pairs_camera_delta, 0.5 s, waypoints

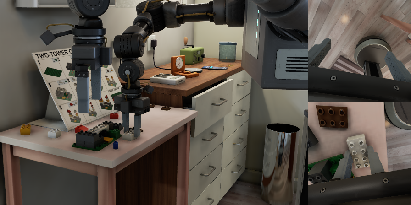R -74 98 1365, -1 97 24, 88 12 -46, 30. L -135 -5 868, -1 97 24, 7 -24 97, 110. Base. Camera 441, 1 -97 -24

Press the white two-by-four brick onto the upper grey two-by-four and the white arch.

R: position x=-54 y=-49 z=-49 rotation rx=-0.1 ry=+0.4 rz=+0.3 grip=-29 | L: position x=+0 y=+0 z=+0 rotation rx=-0.1 ry=+0.1 rz=-0.1 | base forward=+0 left=+0 turn_left=+0.0
